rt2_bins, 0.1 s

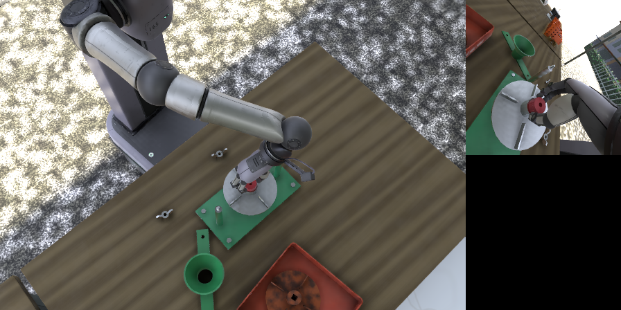R 580 -157 129, -1 0 -100, -41 -91 0, 29, tips 12 19 105, 21 60 105, 5 60 105, -8 36 48. Base. Camera 771 -437 1139, -25 28 -93, 75 67 0

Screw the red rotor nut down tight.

0 128 128 128 128 128 163 163 128 128 128 128 128 128 128 128 128 128 128 128 128 128 128
